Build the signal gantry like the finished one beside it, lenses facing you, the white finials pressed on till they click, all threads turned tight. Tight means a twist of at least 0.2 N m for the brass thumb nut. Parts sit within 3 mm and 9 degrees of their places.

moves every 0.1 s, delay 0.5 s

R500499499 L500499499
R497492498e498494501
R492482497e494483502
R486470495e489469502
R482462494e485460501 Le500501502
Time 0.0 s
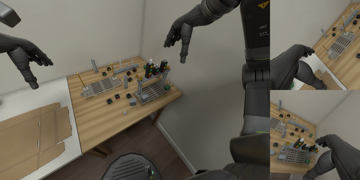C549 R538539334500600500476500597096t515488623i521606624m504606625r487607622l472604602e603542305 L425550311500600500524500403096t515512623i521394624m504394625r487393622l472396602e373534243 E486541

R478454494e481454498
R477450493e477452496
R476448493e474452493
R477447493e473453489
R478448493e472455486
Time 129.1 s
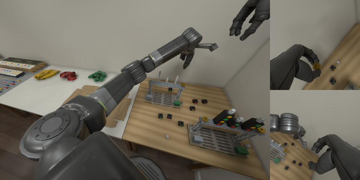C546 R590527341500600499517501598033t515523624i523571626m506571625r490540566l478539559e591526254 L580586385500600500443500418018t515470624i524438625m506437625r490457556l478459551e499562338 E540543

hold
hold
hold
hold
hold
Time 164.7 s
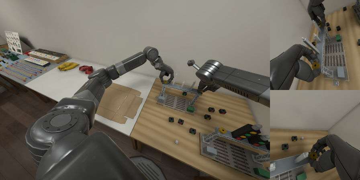C546 R595604346500600507591497541017t513530624i524563625m506561625r490543556l478542551e596541257 L547604368504600493400504493016t516468624i523438625m506436625r490457556l478458551e451575344 E540543

R502497500500454500500m500502500e517507482 L500498497500455499500i500499500m500499500
R501499500500458500500t500500499 L500498497501458500500
R500500500500461501500 L500499497500460500500t501498500m500501500
R499500499500462501500 L500499498500461500500t501498500
R498500498501461501500 L500500497500461501500
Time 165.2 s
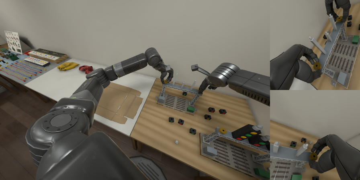C546 R595603346497600506562497579024t514526624i523565625m506564625r490543556l478542551e604542250 L547603368506600495415502447024t516473624i524435625m505434625r490457556l478458551e448574344 E540543

R499499498500461500500 L501500497500461501500t501497499
R501499499500460500500e479524523 L502500498500460501500e541501495
R501499499500465500500m500501500r500499501l500499501 L501500498500465501500t501497499
R500501498501479500500t500500501i500501500m500502500r500499502 L500500498500479501500
R499499498501492499500t501500501r500498506l501498505 L499500498
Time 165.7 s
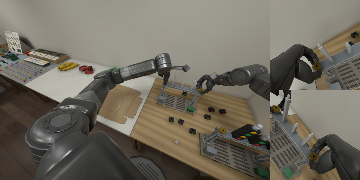C546 R595603347493600502494498600025t513526623i523566625m506565625r490543556l478542551e609549244 L546603368509600501472503404024t516474624i524434625m505434625r490457556l478458551e457577344 E540543

Rr500499504l501499504
R500498499i501501500 Lt500497500
R501499499500500500500t501500500r500500502l500500502
R500499499m500501501
Rt501502500m500500501r500499505l500499504 Lt498501501m501500501r500503507l501502506
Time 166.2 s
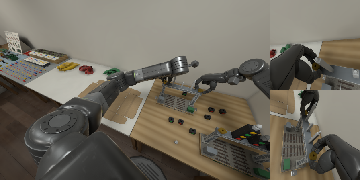C546 R595604346492600499445497583026t513526624i523567625m506567625r490542557l478541552e601558252 L547604368507600505524503403023t517472623i524434625m505434625r490457556l478458551e473578341 E540543

R499499499500503500500t500505500i500496500m500496500 L499499499500503500500t498500500r500503510l501502509
R499499499500508500500 L499499499500508500500t500484495i499507498m501507497r500502507l501502506
R499499498500519500500t500501500 L499498499500519500500t503466485i498517494m500516492r500499500l500500501
R499499498500531499500t501508498i499499500m500498499r500500499 L499498500500531500500t506452472i497524490m499523488r500500497l500500497
R499498498500537500500t502519494i499494498m500493497r500500497l501501498 L499497501500537500500r500500497
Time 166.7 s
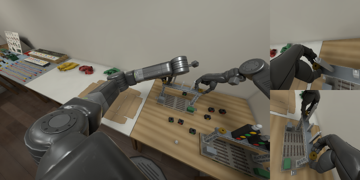C546 R595604346493600498444497583027t515526624i524568625m506568625r490541563l478539557e601558253 L547604368506600505524503403022t517472624i524434625m505434625r490457556l478459551e474578341 E540543

R499498499501540500500t504529489i498488496m500489495 L499497501500540500500t506455473m499522489r500500497l501499498e463493505
R500497501501540501500t504527489m500489495r500500497l501501497 L500497502500540499500t505459477i494517493m500520491l501499498
R500497501501540500500t506527490i498487496m500488496r500500497e498477503 L500496503500540499500t504465483i494514495m500516493r500499497l501499498
R499497501501540500500t508524491m499490496r500500497l500500498 L501497502500540499500t502472488i495510497m499512495l500500498
R498497500501540500500t509520493i498491497m499494498r500500497l500500498 L501497502500540499500t501479492i497508497m498509496r500499497l500500498
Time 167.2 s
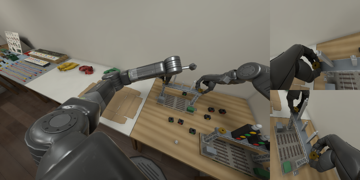C546 R595604346494600500473498596020t514529624i524565625m506564625r490540566l478539559e606557247 L546604368507600502492503400014t516468623i526440624m506437623r490459562l479461556e467578343 E540543

R498497500501540500500t509515495i499494498m500496498r500500497l500500498 L501497502500540499500t499487496i498504498m500505498l500500498
R498497501500540500500t509510498i499496499m500499500l500501498e479493523 L501497501500540499500t499492498i499502499m500502499l500499498
R498497501500540500500t508507498i499497499m501500500r500501497l500501498 L501498501500540498500t498493498i499501500m500501500r499499499
R498498501500539500500t508507499i499498500m500501501l500501498 L501498501500539498500t499489497i499503500m500503499
R499498501500528499500t507506499i499499500 L501498500500528498500t499482494i499507498m500507498
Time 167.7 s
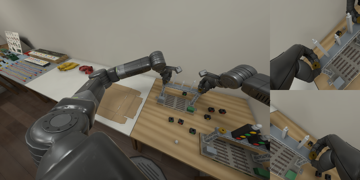C546 R595604346495600505541497591014t510532623i524563625m506560624r490540561l479540556e609547244 L547604368506600497430502429015t517468623i524439624m506437624r490459558l479460553e451575344 E540543

R499498501500513500500t507508498i500497499r499502500 Lt500476491i498511496m500510496
R500498501500504500500r499502500 Lt499477491i498510496
Rt505508498i500498499 Lt499477492i498511497
Rt506510498i499498499m500499499 Li498510497m500509497
Rt506515496i499496499m500497498 Lt498478492
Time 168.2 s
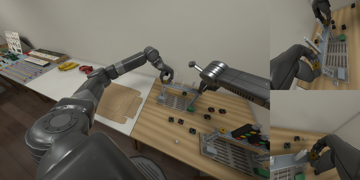C546 R595604346499600507589497546018t513530624i523563625m506561625r490541557l478541552e600545255 L547603368504600493401503488017t518470624i524437625m506437624r490458556l478459551e450574344 E540543

Rt507517496i499494499m500496498r500500499l500501499 Lt498481493i498509497m500508497
R500499499500500500500t507518495i499494498m500496498 Lt498482494i498508497m500507497l500499500
Lt498482494
hold
R501499500i500493498 Lt497482494i499508498
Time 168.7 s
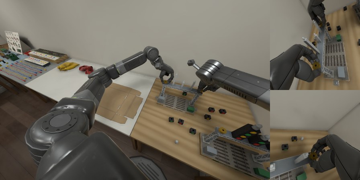C546 R595604346500600507591497541018t513529624i523563625m506561625r490543557l478541552e597545257 L547603368504600493400503493016t518469624i524438625m506437624r490458556l478459551e451574344 E540543

R501499500500500500500t504512497i500495499m500497499 Lt498487496i499506498m500505498
R501498501500497501500t501503500i500499500m500499500 L501498500500496500500t499496499i500502499m500501499
R501498501500489501500t500499500i499501500m500501500 L501498500500489500500t500501500i500499500m500499500
R501498501500474501500t500499500i499502500m500502500 L501498500501474501500t500501500i500498500m500499500
R501498500500461500500t501499500i500503500m500503500e525502475 L501498500501460501500t500501500i499498500m500498500
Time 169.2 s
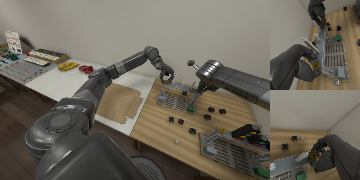C546 R595604346501600507591496541017t514530624i523564625m506561624r490543556l478542551e597545257 L547603368504600493400503493016t517469624i523438625m505437624r490457556l478458551e451574344 E540543

R502498499500454500500t501499500i500503500m500503500 L500497498500454500500t500501500i499498500m500497500
R502498499500453500500t500499499i500501500 L500497498500453499500
R502498499500456501500i500499500e514509484 L500498497500456500500i500499500
R501499500500459501500 L501499497500458500500t501500499
R500499500500461501500m500501500r500499502l500499501 L500499497500460500500
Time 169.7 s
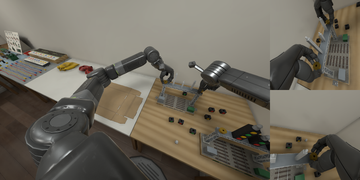C546 R595603346498600507578497562022t513527625i523565625m506563624r490543556l478542551e601546253 L547603368504600494405502469021t517472624i524436625m505436624r490457556l478458551e449574344 E540543

R498499499500461501500i500501500l501498502 L500499497500461501500
R499499498500460500500i500501500 L500499497500460501500t501499500
R500500498500459500500r500500502 L501500498500459501500
R501500499501461500500l500500501 L501500498500462501500r500501501l500501501e539500494
R500500499501474500500t501500500i501501500m500501500r500500503l500500503 L500500498500475501500t499500500i500499500r500500503l501502502
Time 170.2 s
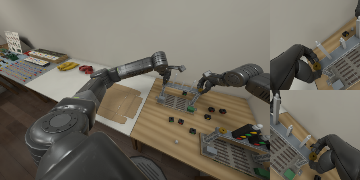C546 R595603347494600503513498599025t514525624i523566625m506566624r490543556l478542551e609549244 L547603368508600499454503411025t517474624i523434625m505434624r490457556l478458551e453575344 E540543

R499498499501489500500m500501501r500500503l500499504 L499499498500489501500r500500502
Rm500501501r500501503 L499499498500498501500r500500502
R500498498r500500502l501499503 Lr500501501l500500501
Rr500500502 Lm500499500r500501501l500500501
Lt499501501m501499501r500500502l500501503
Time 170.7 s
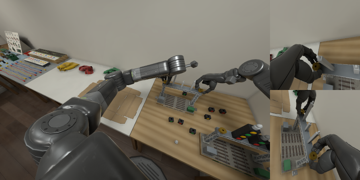C546 R595604347492600499448497585026t514525624i523566625m506566624r490542559l478540553e603558250 L547603368507600504520502402025t517473624i523434625m505434624r490458557l478458551e470578342 E540543

Rr500500502l500500501 Li500499501r500500504l501501504
R500499499r500499501
Rr500499501 Ll501500503
Rr500499501 Lr500500502
Rm500501500 Lm500499500l500500502
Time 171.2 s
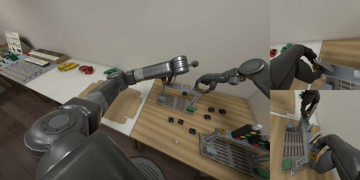C546 R595604347493600498444497583027t515525624i524567625m506568625r490542564l479539558e601558253 L547604368506600504524503403025t516474624i523433625m505433625r490459559l478460554e474577342 E540543

Lr500500502
Lr500501501
R500499498500502500500t500504501i500497501m500495500 L499499499500502500500t499497500i500502500m500502500r500501501
R499499498500506500500 L499499499500506500500t500485496i500508498m500507498r500501500l501500499
R499499498500515499500t500504500i500496500 L499499499500515500500t500497500i500503500m500502500r500500501l501500500
R499499498500527499500t501505499m500497499e519493480 L500498499501527500500t501492498i500504499m500503499r501500500
R499499498500535500500t502511497i499495498m500495498r500500497l501501498 L499498500501535499500t502479493i499509497m499508497r500500498l500500498
R499498498501539501500t502508498i499497499m500497499 L499498500500539499500t503467486i498515494m499515493r500500497
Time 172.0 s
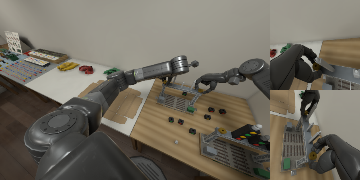C546 R595604347493600498445497583028t515525624i524567625m506568625r490541566l478539559e601558253 L547604368506600504524502403028t516475625i523432626m506432625r490459565l478461560e474577342 E540543

R499498499501539501500r500500497l501501497 L499497501500539500500t501471487i498513495m499513494l501500497
R499498500501539500500t505507498i499496499m500498499r500500497e500476500 L499497502500539500500t500472489r500500497l501499497
R498497500500539500500t506506499i499497499m500499499l500500498 L499497502500539499500t499475490i498511496m500511495r500500497
R497497500500540500500r500500497l500500498 L499497503500540499500t499477491i499510497m501510496l500500498e477492501
R496498501501540500500t509507499i499496499l500500498 L500497502500539499500t498480493i499508498m501508497r500500497l500500498
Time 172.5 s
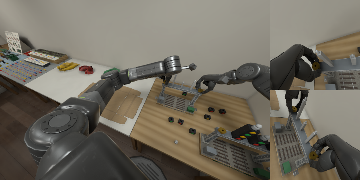C546 R595604347493600500475498597019t513529624i524564625m506563625r490541565l479539559e608555246 L547604368507600502490503401017t517469624i523438625m506436625r490460565l479461559e464577343 E540543

R494497501501540500500t510498502i500499501m500503502r500500505l500499504 L500497502500539499500t497483494i499506498m500506498l500500498
R493497501501540500500t512496503e475493527 L500497502500540498500t497486496i499504499m500504499r500499497l500499498
R493498502500535501500t515495503 L500498502500535498500t496489497i500502499m500503499l500499498
R497499501500520500500t511499501r500500502 L501498501500519499500t496491497m500503499
Rt509502499i500500499l500500501 L501498501t496492498i500502500m500503499r499499499l500499499
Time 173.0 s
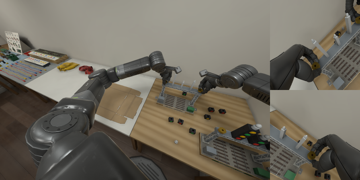C546 R596604346495600505542497591015t506533623i523564625m506560624r490541561l479540555e608545245 L547604368506600497429502430015t517469624i523439624m506437624r490460561l479460555e449575344 E540543

Rt505504499
R501499498500500500500 L501499498500500500500t496487496i499505499m500506498r500499499
R500499499t502506499 Lr500499499
Rt501506498m500500499 L500499499t497485495i499506498m500507498
Rt500507498 Lr500499499
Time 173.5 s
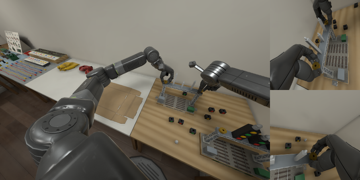C546 R595603346499600508585497553021t516527625i523563626m506563626r490540565l479539559e600543254 L547603368504600493402503480017t517469624i524438625m506436625r490459557l479459552e450573344 E540543

Rt500507498
Rt499506498i500502500m500502500 Lt498486496
R502498499500498500500t499503499i500504500m500505500 L501498501501498500500t499493498i499502499m500503499
R503498500500494500500t499502499i500504500 L502498502501494500500t500501500i500499500m500499500
R504497500500481500500t499502499 L502497502501481500500e498503499
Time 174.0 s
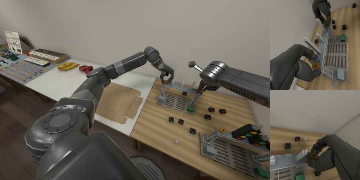C546 R595603346499600508585497552022t518527625i524564625m506563625r490540566l478539559e599543254 L547603367504600493402502481017t515469624i524439625m507436625r490458556l478458551e449573344 E540543

R504497500500465500500t498502499 L501497502501465500500t499501500i500498500m500498500
R504497500500456500500 L501497500501455500500t499500499i500498500m500497500
R503497499500456500500t497503499e517504480 L501497498501455500500t499501499i500497500m500497500
R501498500501458501500 L501498497500458499500
R500498500501460501500 L500499497500460499500
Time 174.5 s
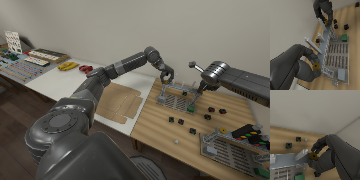C546 R595603346499600507582497558026t517526624i524567625m506568625r490540566l478539559e600543254 L547603368504600494403503475020t516472625i524438625m507436625r490457556l478458551e449573344 E540543

R500500499501461500500t497503499 L499500497500461500500t501498500
R498499499501460500500t498503500 L500500497500460501500t501498500
R499499499501460500500t499502500 L500500498500460501500t501499500
R501499499500460500500 L501501498500460501500
R502500499500464500500t500501500 L501501498500464501500
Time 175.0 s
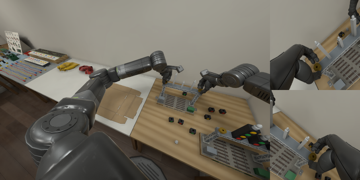C546 R595603347494600504523498597028t516525624i524568625m506568625r490540566l478539559e609546245 L547603369508600499445503417027t514475624i524434625m507432625r490457556l478458551e452575344 E540543

R500500499501477500500t501500500 L500500498500478501500
Rt501498500 Li500499500r500501502l500501501
hold
Ll500500501
Lm499501500r500502507l501501506
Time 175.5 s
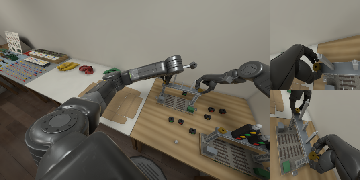C546 R595603347492600499456497590026t514527624i524568625m506568625r490540566l478539559e606556248 L547603368507600504511503401026t515474624i524434625m507432625r490457556l478458551e468578343 E540543

R500499499500503500500t501504500i500496500m500496500 L501499498500503500500t499496500i500504500m499505500r500502509l501502508
R499499499499507500500 L500499498500507500500r500501507
R499499498499518500500i500496500m500496500 L499499498500517500500e483496505
R498498498500530499500i500499500m501500500 L499499499500529500500t500495499i499502500m500502499
R499498498501536499500t502520494i499491497m500492497r500500498l501501498e519484478 L499498500500537500500t501480494i498508497m500509496r500500498l500500498
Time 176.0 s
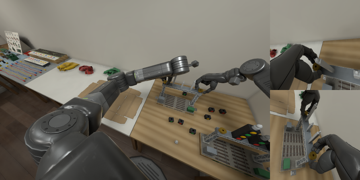C546 R595604347493600499444497583027t514526624i524568625m506568625r490540566l478539559e601558252 L547603368506600505524503403026t516474624i524433625m507432625r490458558l478459552e474579341 E540543

R499498499501538500500t505534485i497483494m499485493r500500497 L498498500500539500500t503468487i497514495m500515493r500500497l501500497
R500498500501538501500t507541479i497479491m499483491l501500497 L499498501500538500500t502470487
R500497501501538501500t508536482i497481492m499489494r500500497l501500497 L499498502500538500500t501472488i498513495m499515493r500500497l501499497
R499497501501538501500t507531487i497483494m500492497r500500497 L499497502500538499500t500477492i499511497m499513495r500500497
R497497501501539500500t507524491i497486496m500499501r500500497l500500498e488481514 L500497503500539499500t499480493i499509497m499511496l500500498
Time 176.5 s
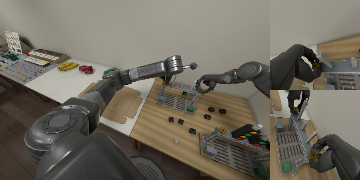C546 R595603346493600500472498596021t514528624i524565625m506564625r490540566l478539559e606556247 L547603368507600503494503400019t516471624i524437625m506436625r490460566l479461560e467578343 E540543

R497497501501540500500t508515496i498490497m501502502r500500497l500500498 L500498503500539499500t498483494i500506498m500508497r500500497l500500498
R497497501500540500500t508510498i499493498m500503502l500500498 L500498502500540499500t497488496i500503499m500506498l500500498
R497498502500540500500t509506499i499495499m500504502r500501497l500501498 L500498502500539499500t497491497i500501500m500503499r500499497l500499498
R498498502500541500500t509504499i499496499m500505502l500501498 L500499502500540499500t496493498i499500500m500502499l500499498
R498498502500533500500t509504500i499499500e474500524 L500499502500532499500t496493498
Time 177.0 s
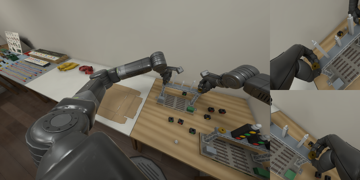C546 R596604346494600505537497593009t509534622i524563625m505554620r490540561l479539555e609546244 L547604368506600497433502425016t517469624i523439625m506438625r490460561l479460555e452576344 E540543

R498498502500517500500t509503500i499500500r499502500l500501500 L500499502500517499500i500501500r499499499l500499499
Ri500502500r499501501l500500501 Lt496489497i500503499m500504499
Rr499500502l500500502 Lt497485496i500505499m500506498r499499499l500499499
Rt505508498i500497499m500499499 Li499505498r500499499
R500499499500500500500t504512498i499495499m500497499 L500499499500500500500t496486496
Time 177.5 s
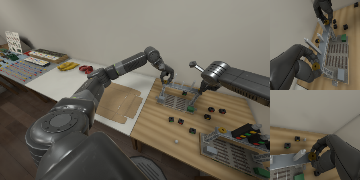C546 R596603346499600508588497548015t509530623i524562625m506559623r491541557l479540552e600542254 L547603368504600493401502485018t517471624i523439625m506438625r491459558l479460552e450574344 E540543

Rt504513497i499494499m500496498r500501498l500501499 Lr500499499
Rt504513497m500495498l500501498
hold
Rt503511498i500496499m500496499r500501499 Lt497488497i500503499m500505498
R501499500500498500500t501505499i500499499m500499499 L501499501501497500500t499495499i500501500m500502499
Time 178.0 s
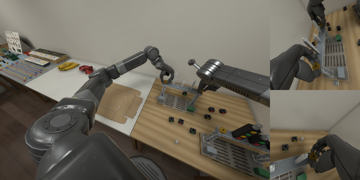C546 R595603346500600508591497541019t513528624i524562625m506560623r490541559l478541554e596542257 L547603368503600493400503493017t517470624i524439625m506438625r490458556l478458551e452574345 E540543

R501499501499493500500t500499500i500501500m500501500r500500501l500500501 L501498502501492500500t500501500i500499500m500499500
R501498501499479500500t500499500m500502500 L501498502501478500500t500501500
R501498500499464501500t500499499i500502500m500502500 L501498501500464500500t500501500i500498500m500498500
R502498499500455501500t501499500i500503500m500503500e528503471 L500498499500455500500t499501500i500498500m500497500
R503498499500453501500t500499500i500503500m500503500 L500498498500453500500t499501499i500498500
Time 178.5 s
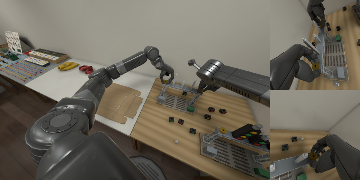C546 R595603346500600508591496541017t513528625i524562625m506560623r490543557l478542552e596542257 L547603367504600493400503493017t516470624i524439625m506437625r490457556l478458551e451574344 E540543

R502498499500455500500m500502500e516507482 L500498498500455500500
R500500499501458500500 L500499497500458500500
R499500500501461501500i500502500m500501500r500499502l501499502 L500499497501461500500
R498500499500463501500t501501499m500502501r500498504l501498503 L500499497501462501500t501499500
R498499498500462500500t502501500m500503502r500500504l500500503 L500499497500461501500m500499500r500501501l500500501
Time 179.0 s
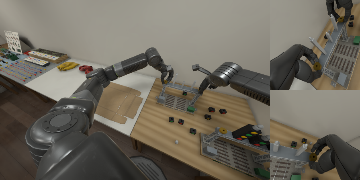C546 R595603347496600506559497581025t513524625i524565625m506563623r490542558l478542553e605542249 L547603368506600496417503444024t516474625i524436625m506434625r490457556l478458551e448574344 E540543

R499499498500460500500r500500503l500500502 L500499498500460501500t500499500i500499500r500501504l500501503
R502499499500459500500t501501500r500500502l500500502 L500500498500459501500m500499500l501502502e541501495
R501500499501467500500r500499503 L501500498500468501500r500500502l501501502
R499499499501482500500r500499503 L500500498500482501500r500500501l500500501
Rm500501500l501500501 Li500499500r500501503l500500503
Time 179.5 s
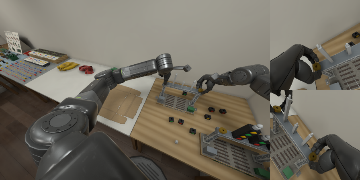C546 R595603347493600502492497600027t513524624i524567625m506566624r490541561l478540555e609550244 L547603368508600501474503404025t516475624i524435625m506434625r490457556l478458551e458577344 E540543

L499499498t500501501r500502503
Lr500501503
Rt500503500i500498500m500497500l500499502 L500499499500501500500t499499500i500501500m500502500r500500504l501501504
R500500499500504500500t500505500i500496500m500495500 L500499499500505500500t499496500i500504500m500504500
R499499498500509500500 L500499499500510500500m500504500
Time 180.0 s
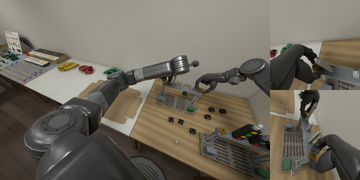C546 R595603346492600499445497583027t515526624i524567625m506567625r490540565l478540557e601557252 L547603368506600505524503403026t516474624i524434625m506432625r490459560l478460554e474578341 E540543

R499499498500521499500t501505499i500499500m500498499l501500500 L499499499500521500500t500495499i500501500m500502499
R499499498500532499500t502520493i499492497m500493496r500500498l501500498 L499499499500532500500t502481494i499507498m499508497r500500498l500500498
R499499498501538500500t504532486i498485494m500487493r500500497e517481481 L498499500500538500500t503468487i498513495m499514493r500500497
R499498499501539501500t505529488i498486495m500489495l501500497 L499498501500539500500t502468486i498514495m499515493l501500497
R499497500501538501500t509527490i497485496m499489496r500500497 L499497502500538499500m500516493r500500497l501499497
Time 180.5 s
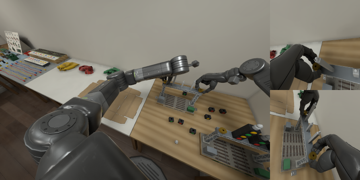C546 R595603347492600499448497585022t515528624i524565625m506564625r490540566l478539560e602557252 L547603368506600505520503402022t515472624i524435625m506435625r490460566l479461559e473578342 E540543

R500497501501538500500t512523491r500500497l501500497 L499497502500538499500t500472488i498511496m500514494r500500497e470493502
R499497501501539500500t514521493i497487497m499493498r500500497 L499497502500539499500t499474490i498509497m500513495r500500497l500500498
R496497501501540500500t509514496i499490497m500498500r500500497l500500498 L500497503500539499500t498478492i498507498m499510497r500500497l500500498
R496497501500541500500t508505500i500494499m501506504r500501497l500500498e481487520 L500497503500540499500t498483494i499505498m499508497l500500498
R496498501500540500500t507497502i500499500m501509505l500500498e477490524 L501498502500540499500t497487496i500503499m500505498r500499497l500499498
